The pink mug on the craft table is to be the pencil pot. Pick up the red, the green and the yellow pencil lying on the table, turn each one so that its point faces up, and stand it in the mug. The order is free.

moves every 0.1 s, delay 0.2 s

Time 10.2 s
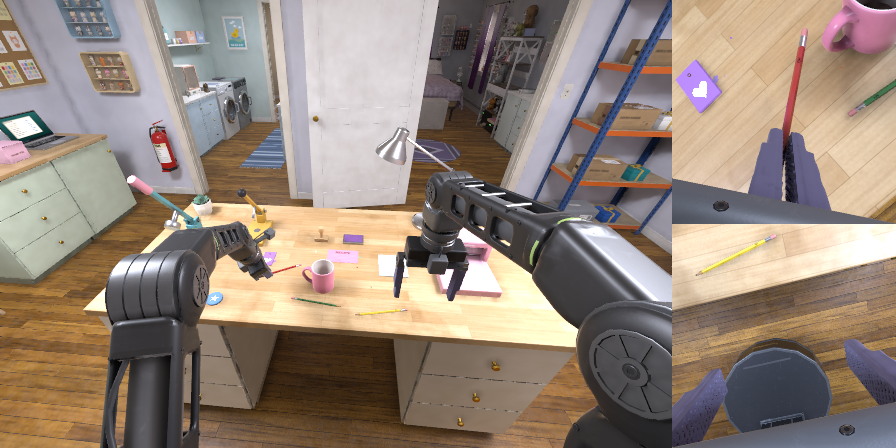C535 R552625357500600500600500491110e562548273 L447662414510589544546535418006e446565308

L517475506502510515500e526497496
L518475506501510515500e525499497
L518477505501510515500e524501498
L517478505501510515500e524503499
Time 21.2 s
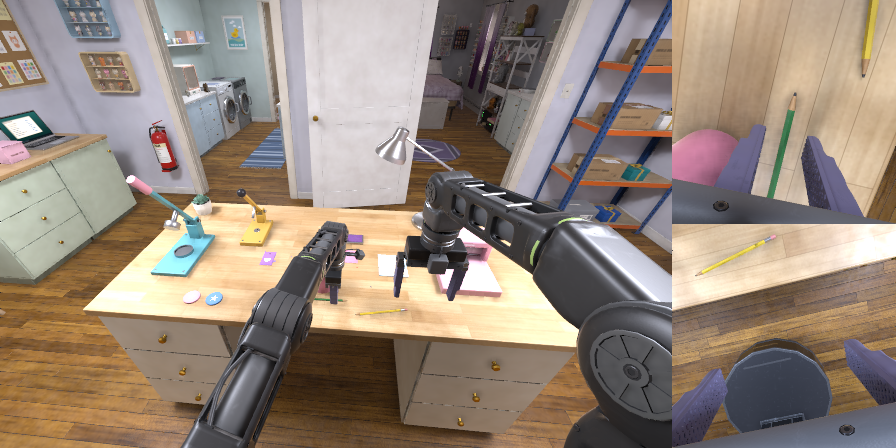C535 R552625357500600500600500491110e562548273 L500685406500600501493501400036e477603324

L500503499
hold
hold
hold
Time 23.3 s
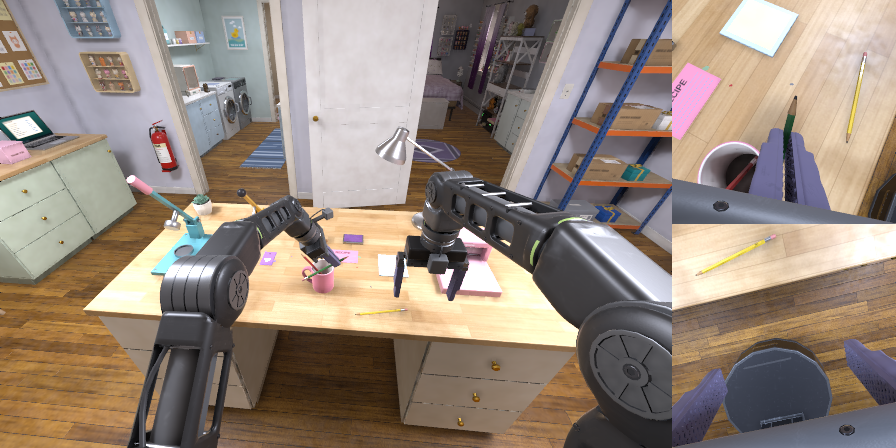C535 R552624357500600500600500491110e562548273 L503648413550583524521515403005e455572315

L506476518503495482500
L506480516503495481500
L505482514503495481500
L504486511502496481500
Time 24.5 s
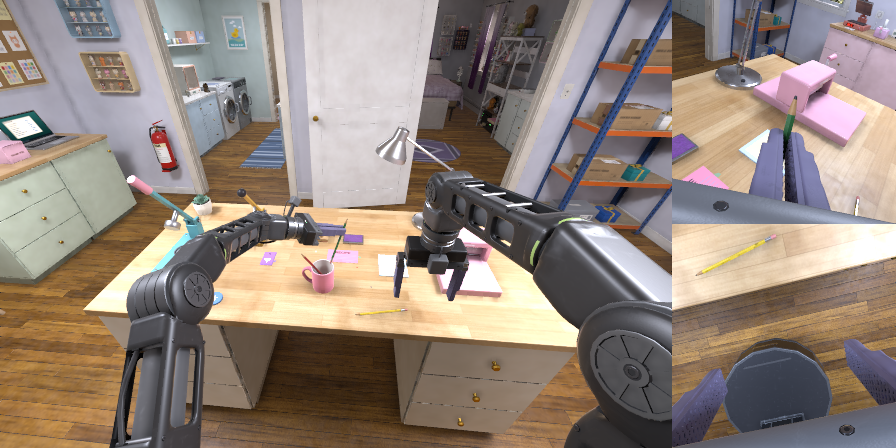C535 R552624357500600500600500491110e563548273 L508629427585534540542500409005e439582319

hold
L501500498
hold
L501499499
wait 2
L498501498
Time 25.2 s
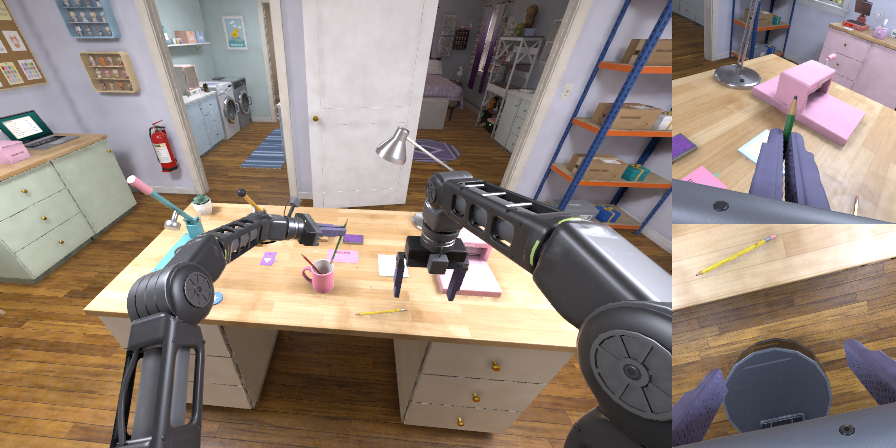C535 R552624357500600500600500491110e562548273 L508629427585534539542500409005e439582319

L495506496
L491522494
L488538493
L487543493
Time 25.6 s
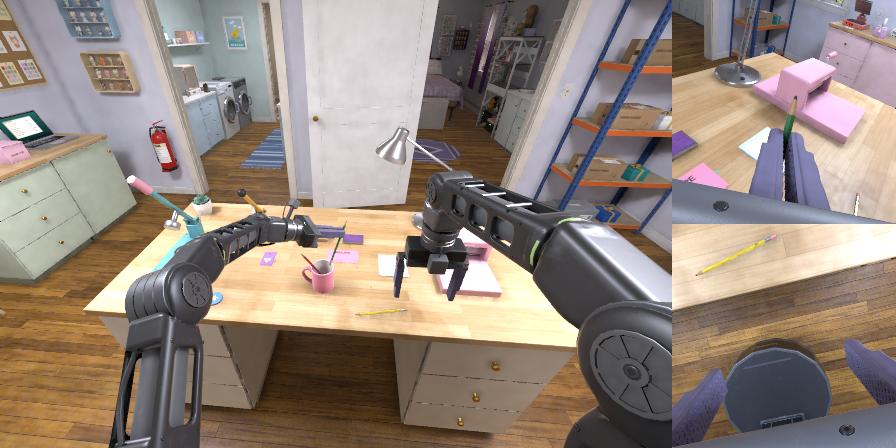C535 R552624357500600500600500491110e562548273 L507631427585534540542500409005e438582319

L487541493
L489532493
L493522495
L496513497
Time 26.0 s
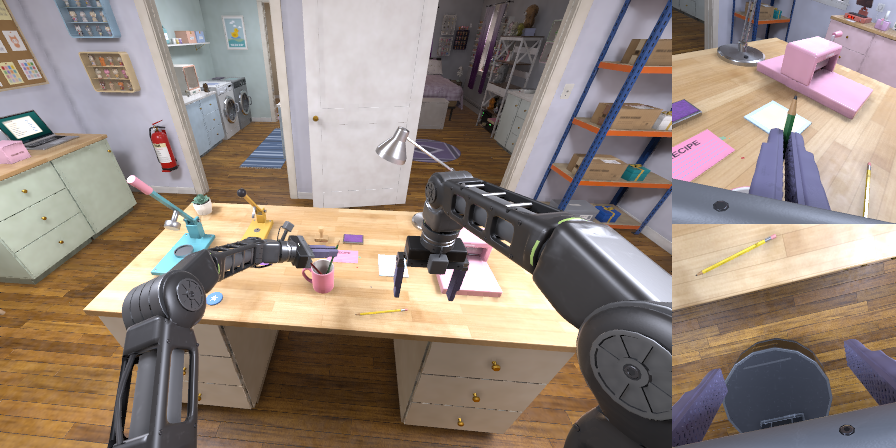C535 R552624357500600500600500491110e563548273 L501650424585534539542500409005e433588321

L498507498500500500531
L499502498
L499501498
hold
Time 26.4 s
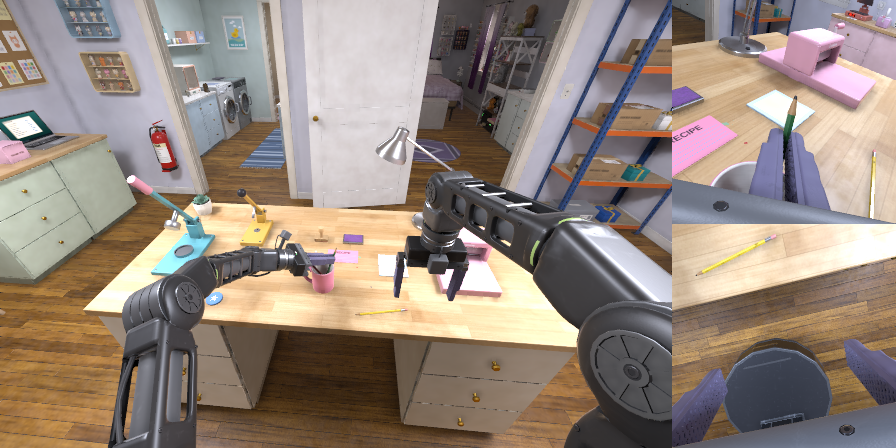C535 R552624357500600500600500491110e563548273 L499655423585534540542500409005e432592322

L500500499
hold
hold
hold
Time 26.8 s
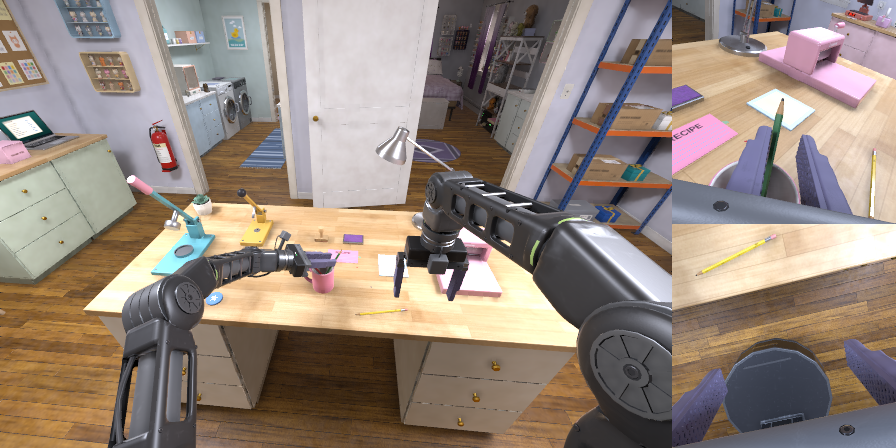C535 R552624357500600500600500491110e563548273 L499656423585534539542500409030e431592322

hold
L492491492
L485485484500500502500
L490487475499502507500
L503496468497505513500e510467486
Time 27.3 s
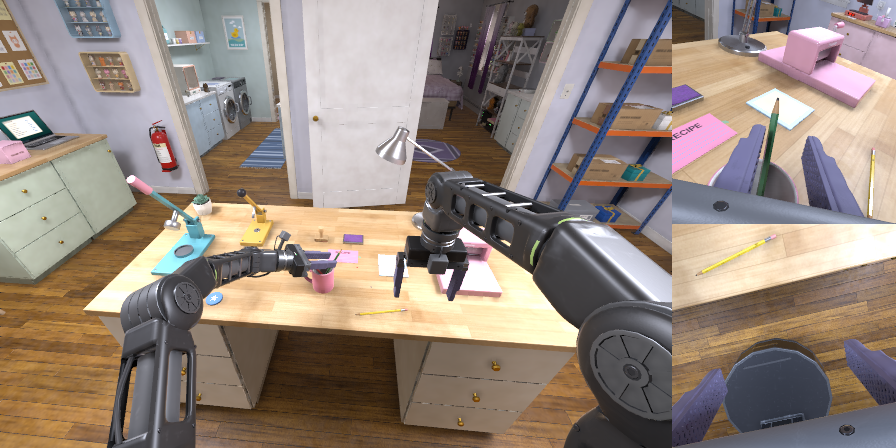C535 R552625357500600500600500491110e562548273 L498654422585534539542500409036e430590321

L518507467496507516500
L529516469495507517500
L536522472495507517500
L539525474496508516500
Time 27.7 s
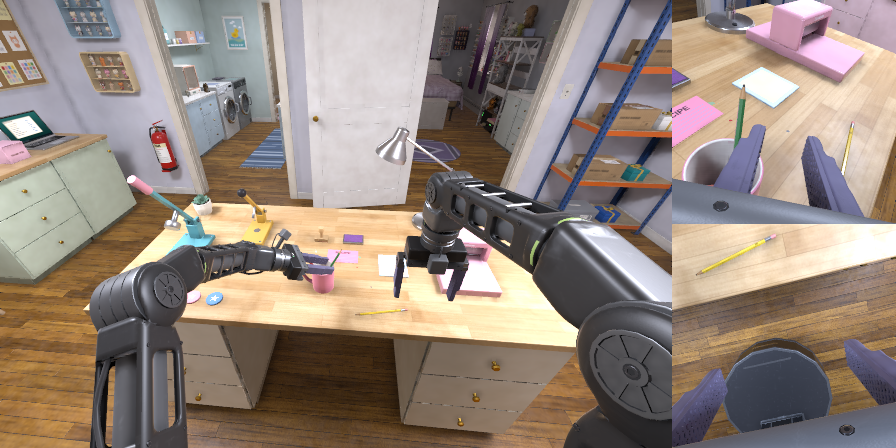C535 R552625357500600500600500491110e563548273 L498653410581549533537503407036e433577315

L540528476496508516500
L539530479495507516500
L535528482495508516500
L529526486495508516500
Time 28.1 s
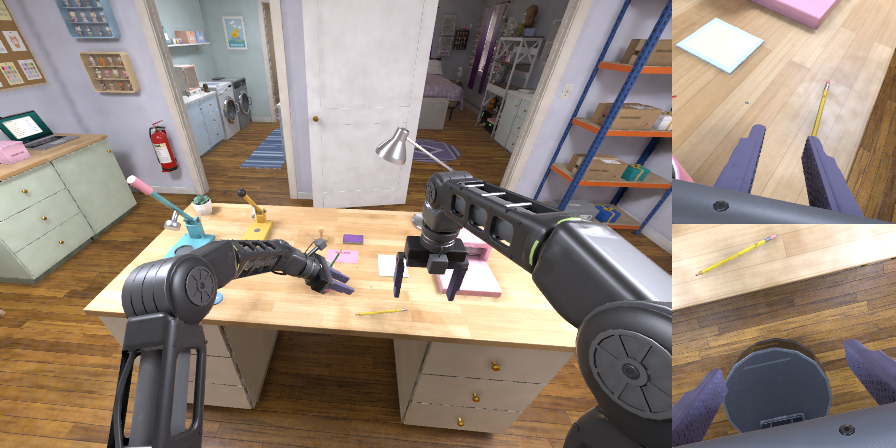C535 R552625357500600500600500491110e562548273 L515664399569569521525504403036e446573315

L519519491496507514500
L510512495497505510500
L503505498498502505500
hold
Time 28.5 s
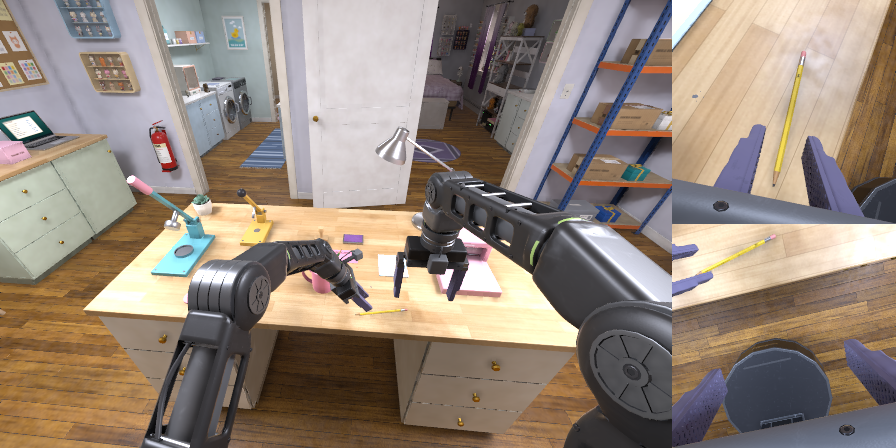C535 R552625357500600500600500491110e562548273 L527676393553584508513502401036e464578317

hold
hold
L500499499
L500501499
L501508499
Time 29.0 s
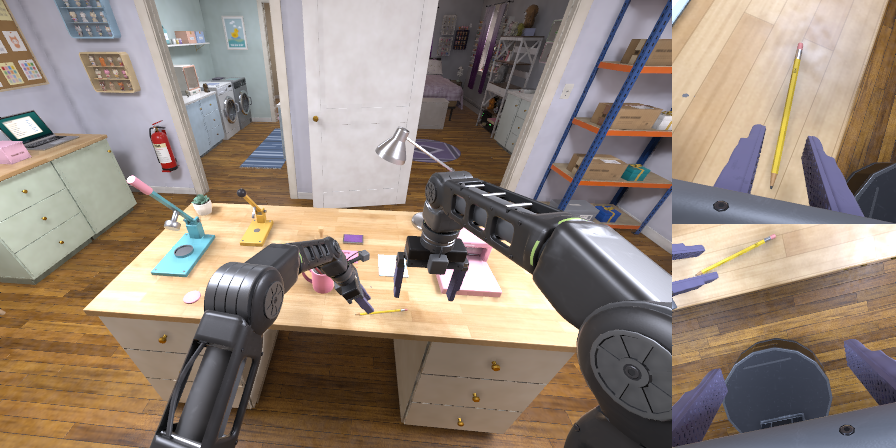C535 R552625357500600500600500491110e562548273 L528677393549587506511500401036e468579318

L502515499
L503516499500501499500
L503515499500501499464
L502511500e506508502
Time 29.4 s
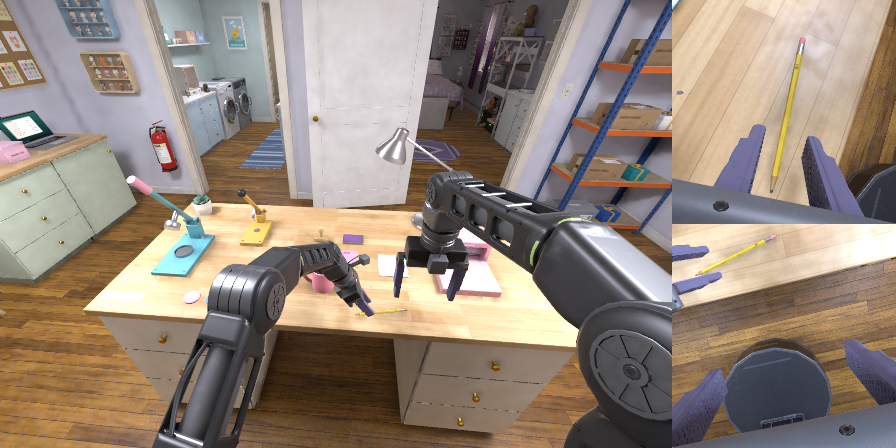C535 R552625357500600500600500491110e562548273 L529682392550587505511500401036e468581319

L501507500e506505501
L501502499e502503501
L500500499e500502501
Le500501500
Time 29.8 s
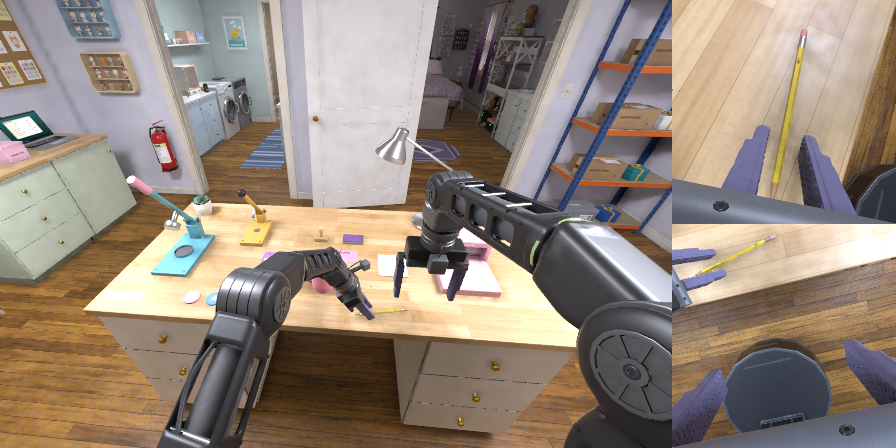C535 R552625357500600500600500491110e562548273 L530686393550586505510500401025e470585320

hold
hold
hold
hold
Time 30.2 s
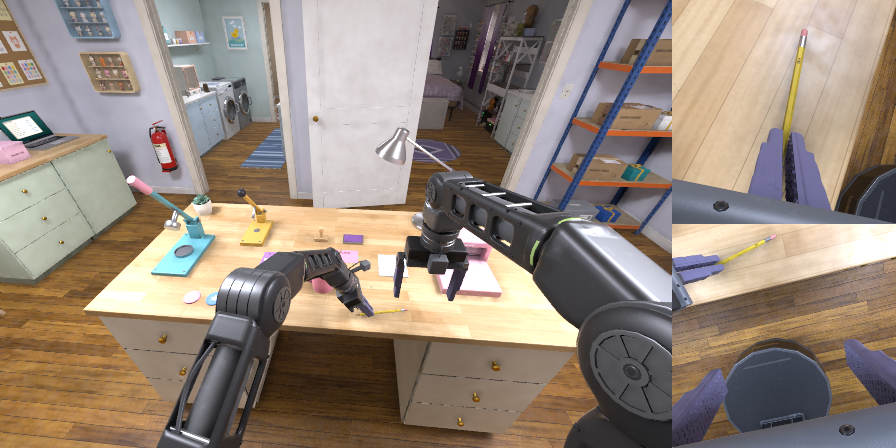C535 R552625357500600500600500491110e562548273 L530686393550586505510500401006e470585320

hold
L499499500
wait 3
L499486499503501503500
L498472500506503505500
L497459501509504507500
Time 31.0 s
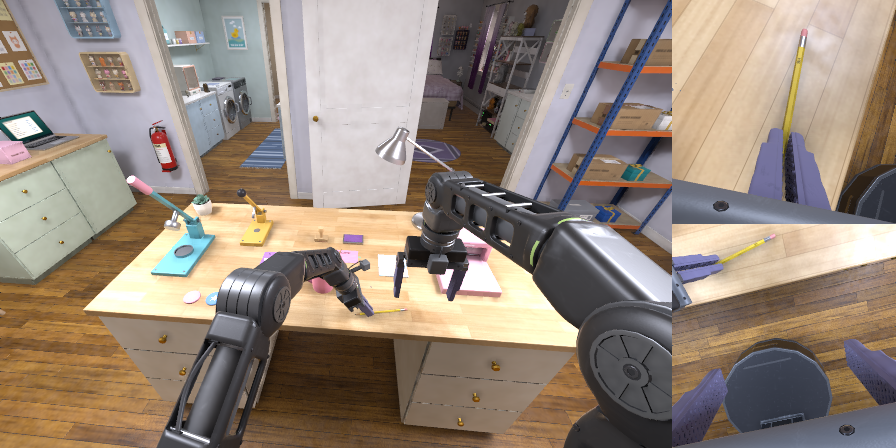C535 R552625357500600500600500491110e562548273 L530686393550586505510500401006e470585321

L494453503510505509500
L490450507511506511500
L486452510511507513500
L483455512511507513500
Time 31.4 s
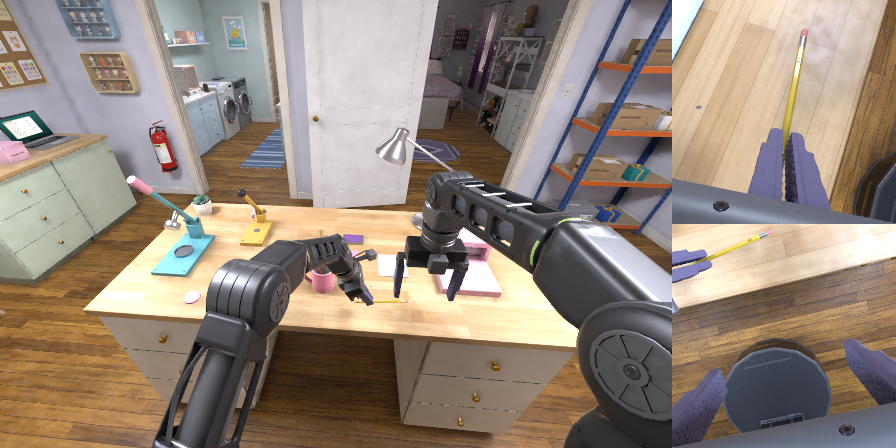C535 R552625357500600500600500491110e562548273 L528671394542590514504513401006e471573313

L481458514511507513500
L478463516510507513500
L476466518510507514500
L475470519509507514500
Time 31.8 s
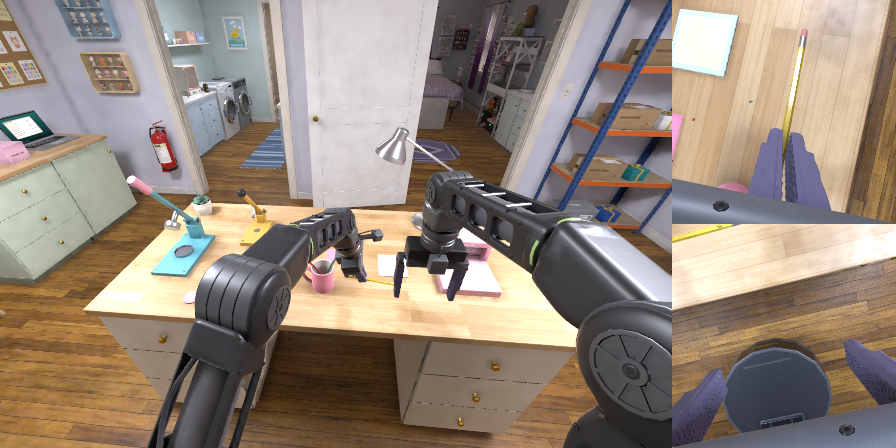C535 R552625357500600500600500491110e562548273 L521651399527593525489529405006e473566306

L474473520509507514500e508502499
L473477520508507514500
L473479520508507515500
L472483521508506516500
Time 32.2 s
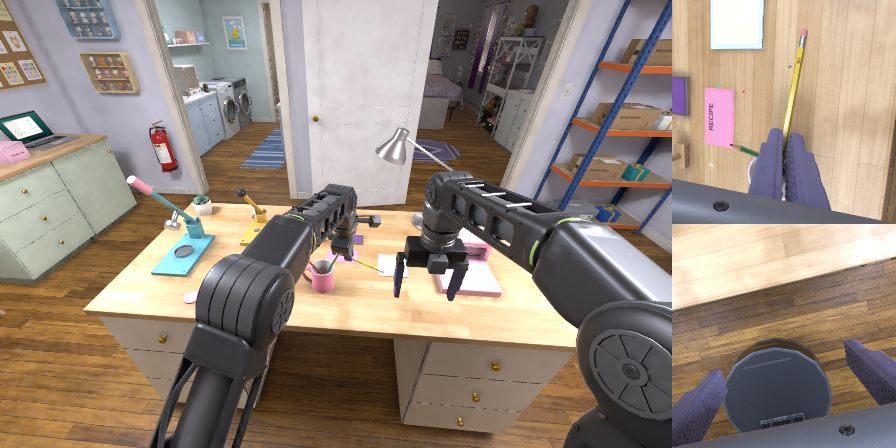C535 R552625357500600500600500491110e562548273 L510638408511593536472538412006e475565304

L473486521507506516500
L474488520506506515500
L474491518506506516500
L476492517506506516500
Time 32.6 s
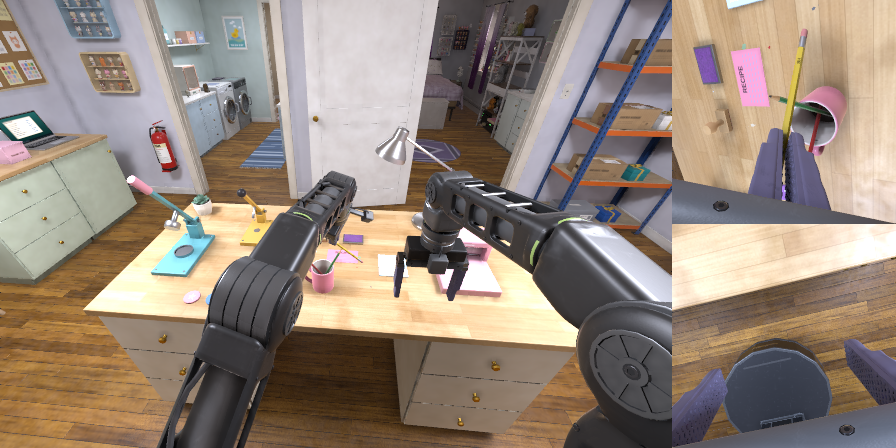C535 R552624357500600500600500491110e562548273 L499630418494589546454538420006e477567305

L479495515505506516500
L481497514505506517500
L483499512504505517500
L486501509504504517500
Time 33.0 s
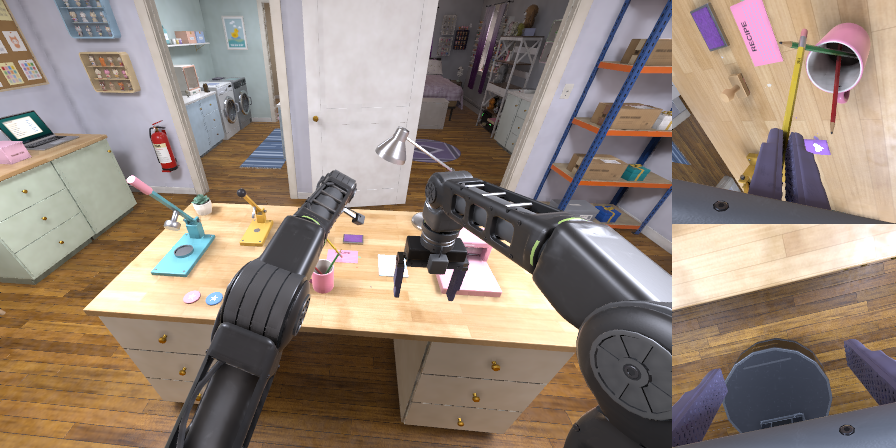C535 R552624357500600500600500491110e562548273 L488627426478581554439532428006e480570307

L489503506503504517500
L494503503502504514500
L497502501502503510500
L498502499501501506500
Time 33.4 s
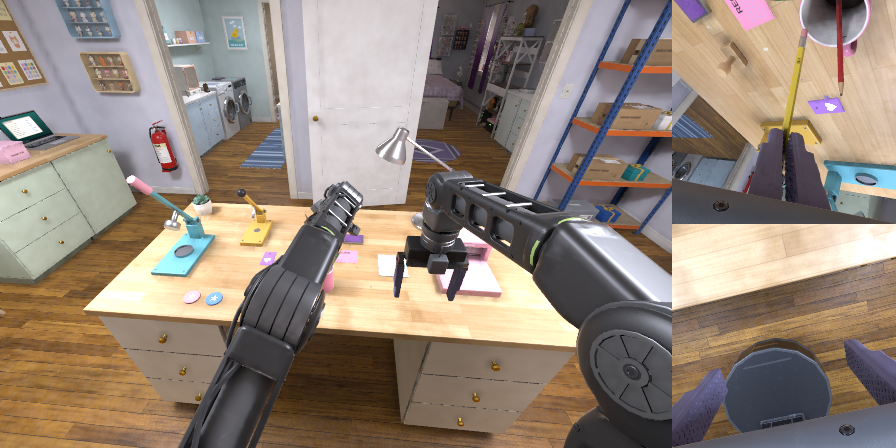C535 R552625357500600500600500491110e562548273 L482628430462571560427518434006e485574308

hold
hold
hold
hold
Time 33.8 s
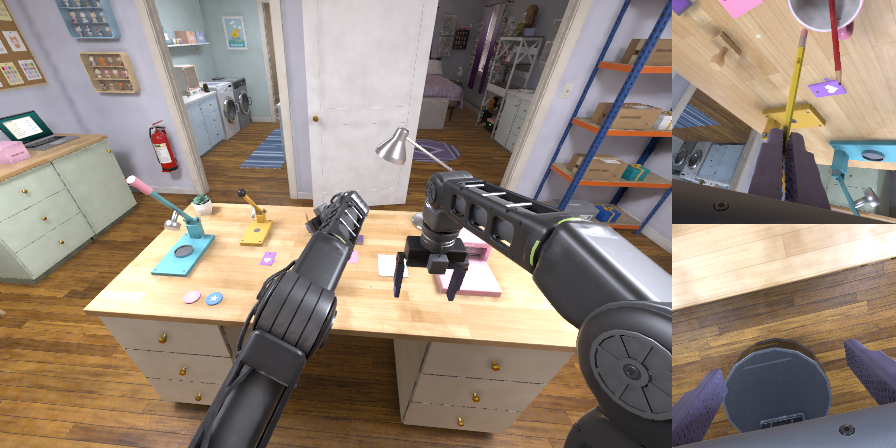C535 R552625357500600500600500491110e562548273 L481629431457566562424511436006e488576307

L500510501
L500521502
L504532500
L508537496e514514500
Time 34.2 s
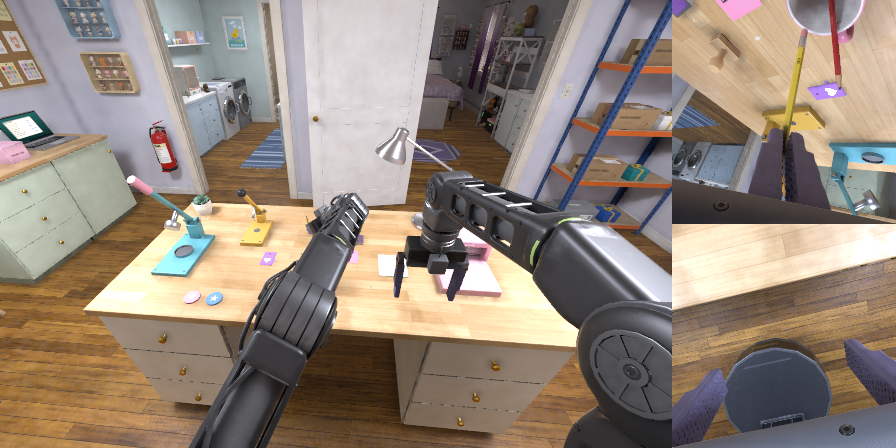C535 R552624357500600500600500491110e562548273 L481632431457566562424511436006e488576308

L510538494
L509534494
L507526495
L504517496
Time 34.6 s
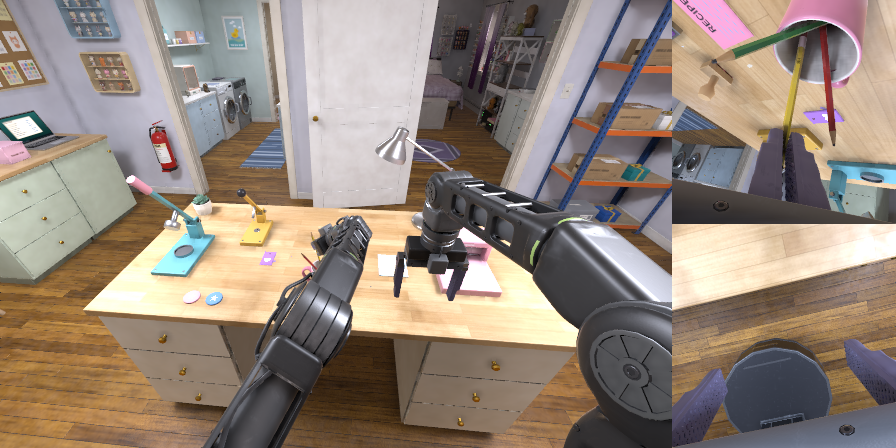C535 R552624357500600500600500491110e562548273 L485648430457566562424511436006e493582308

L502509498
L500505499500500499530
L500502499
L500501498500500500500
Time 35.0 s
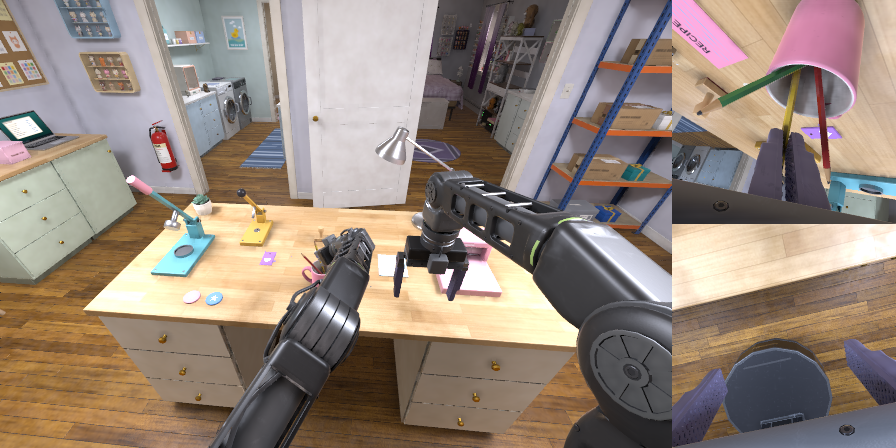C535 R552624357500600500600500491110e562548273 L487655429457566562424511436006e496585308

hold
hold
hold
hold
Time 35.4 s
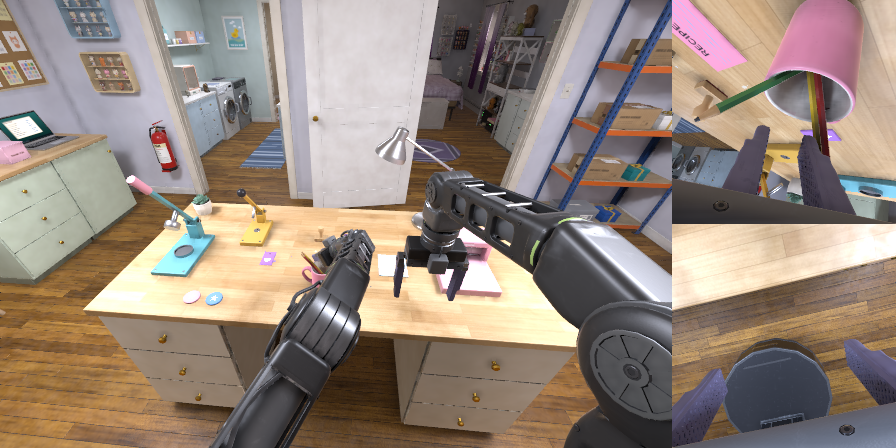C535 R552624357500600500600500491110e562548273 L487656429457566562424511436033e496586308

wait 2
L501487495
L503473491
L501461487
L497455485500500500540
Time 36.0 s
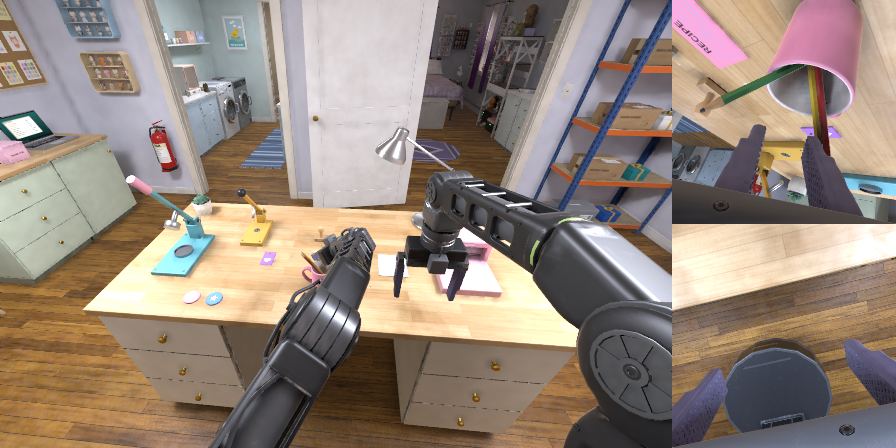C535 R552624357500600500600500491110e562548273 L487652428457566562424511436036e496584307

L489453485500500500540
L483456487500500500540
L481465490500500500540
L482476493499499500540
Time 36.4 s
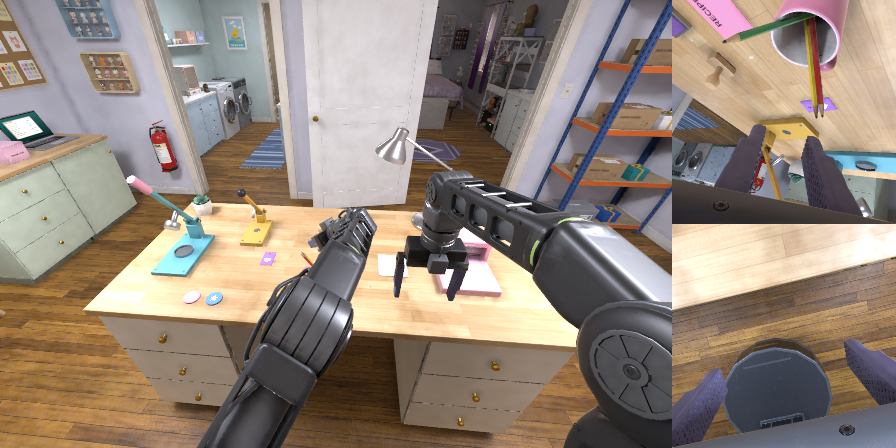C535 R552624357500600500600500491110e562548273 L485633422458566563424512436036e492572301

L488487496500499500540
L496496498500500500540
L500499499500500500540
L500499499500500500538
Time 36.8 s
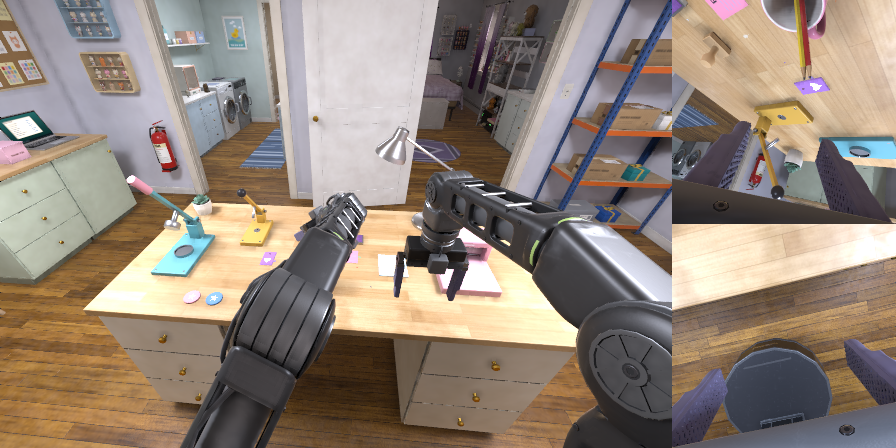C535 R552624357500600500600500491110e562548273 L479625420458566562424512436067e487565297

hold
L499499499
hold
hold
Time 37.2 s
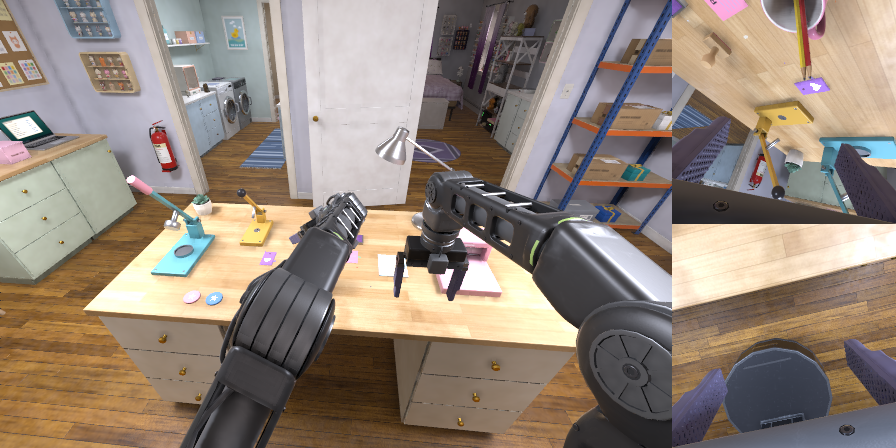C535 R552624357500600500600500491110e562548273 L479625420458566562424511436103e487565297

hold
hold
hold
hold
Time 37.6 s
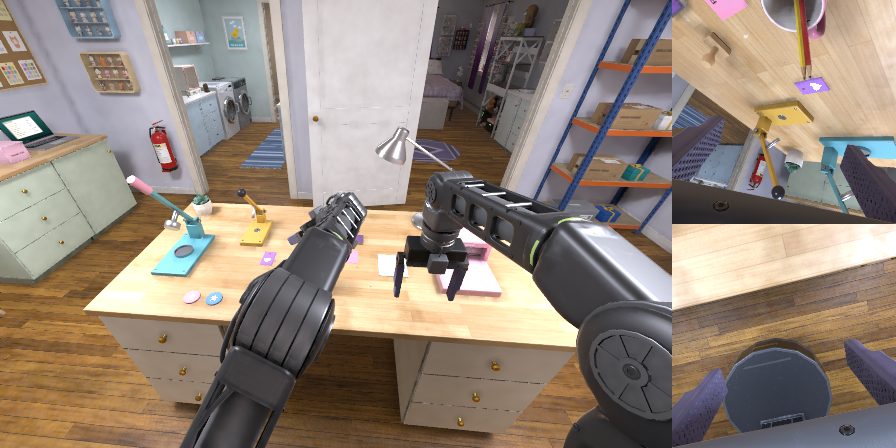C535 R552624357500600500600500491110e562548273 L479625420458566562424511436110e487565297

hold
hold
hold
hold
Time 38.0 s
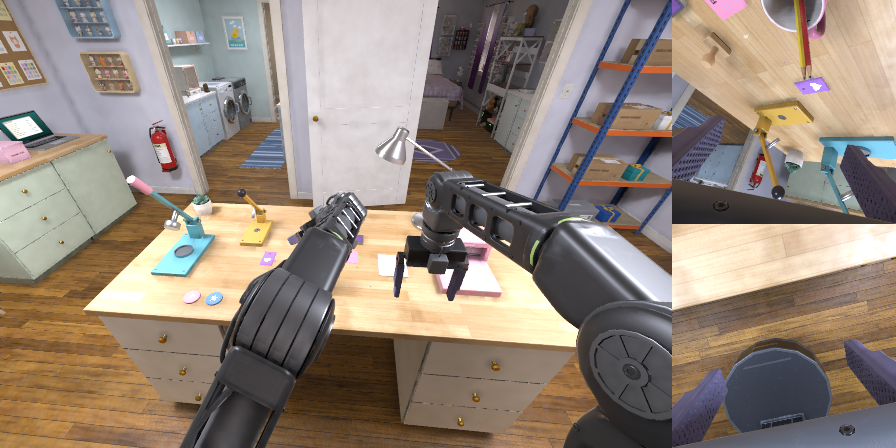C535 R552624357500600500600500491110e562548273 L479625420458566562424511436110e487565297

done
